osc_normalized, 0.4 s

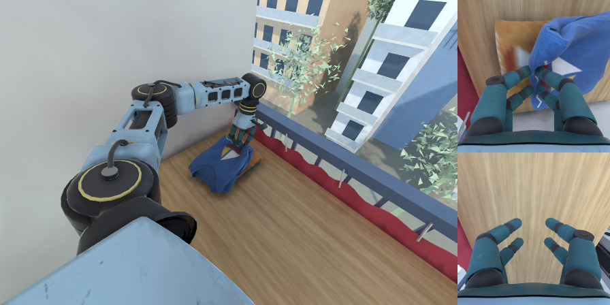R 355 -258 147, 0 0 -100, -100 -9 0, 35, tips 18 -26 131, 19 26 131, -19 26 131, -19 -26 131. L 476 436 89, -20 -1 -98, -98 -4 20, 0, tips 17 6 131, 19 -10 131, -19 -7 130, -19 9 132. Base. Head 50 46. Camera 105 62 580, 44 53 -72, 77 -64 0

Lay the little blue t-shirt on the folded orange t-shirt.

[0.000, 0.000, 0.000, 0.000, 0.000, 0.000, 0.36, 0.000, 0.000, 0.000, 0.000, 0.000, 0.000, 0.000, 0.000, 0.000, 0.000, 0.000, 0.000, 0.103, 0.006, -0.060, -0.003, 0.037, -0.001, 1.00, 0.000, 0.000, 0.000, 0.000, 0.000, 0.000, 0.000, 0.000, 0.000, 0.000, 0.000, 0.000, 0.000, 0.000, 0.000, 0.000, 0.000]
